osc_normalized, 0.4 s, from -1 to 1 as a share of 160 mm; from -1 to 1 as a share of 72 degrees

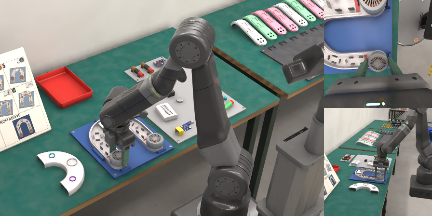R 398 160 36, 0 0 -100, -100 -1 0, 57. Base. Camera -643 893 1259, 59 -51 -62, -62 -78 6

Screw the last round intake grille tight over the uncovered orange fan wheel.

[0.000, 0.000, 0.000, 0.000, 0.000, 0.000, -0.31, 0.000, 0.000, 0.000]
